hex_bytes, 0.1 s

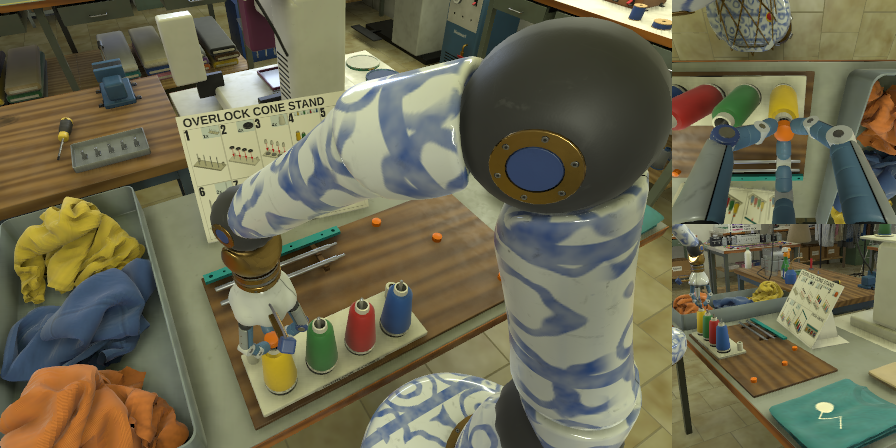R -104 562 328, 0 100 0, -100 0 5, 17, tips 0 -16 146, 14 8 146, -14 8 145. Base. Camera 732, -1 70 72, 100 1 0

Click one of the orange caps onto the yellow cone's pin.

800800800800800800FC98007A183988483F862781846862800800800
